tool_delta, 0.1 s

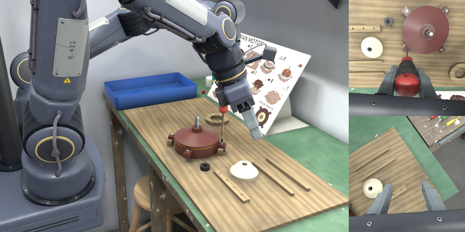R 173 344 711, 44 90 -3, -8 0 -100, 52. L 141 361 968, 0 100 0, -31 0 95, 33. Base. Camera 568, 0 41 91, 100 0 0

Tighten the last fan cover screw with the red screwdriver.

R500500500500500500500 L499500496500500486468 B500500500
